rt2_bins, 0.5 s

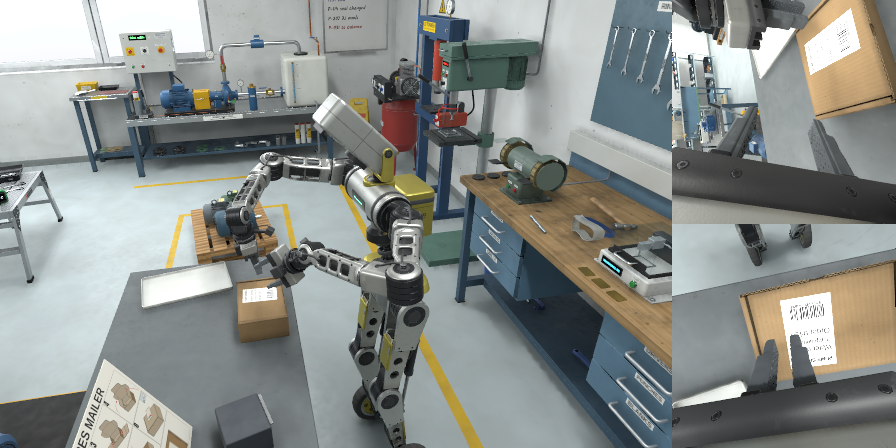R 449 -62 155, -22 2 -98, 9 100 0, 16. L 451 123 244, 55 -60 -58, -39 42 -82, 59. Base. Camera 588 1305 1007, -26 -85 -46, -95 31 -3

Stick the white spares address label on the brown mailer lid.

0 134 151 77 127 127 126 219 128 128 128 128 128 128 117 128 128 128
